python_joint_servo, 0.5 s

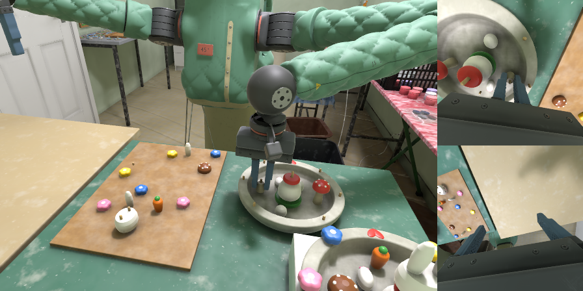R joints 114 52 -94 100 -73 102 -131, 754 -301 296, 0 0 -100, 0 -100 0, 110. L joints 108 52 -113 114 96 -77 59, 710 250 36, 0 0 -100, 0 -100 0, 16. Torso joints 485. Camera 1185 274 406, -83 -21 -51, -25 97 1
right.servo_j([1.991, 0.912, -1.645, 1.754, -1.275, 1.773, -2.280])
right.gripper.move(0.110)
left.servo_j([1.890, 0.909, -1.978, 1.988, 1.680, -1.352, 1.025])
left.gripper.move(0.016)
torso.move(0.485)

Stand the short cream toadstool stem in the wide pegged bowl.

left.servo_j([1.885, 0.912, -1.977, 1.990, 1.675, -1.343, 1.025])
left.gripper.move(0.026)
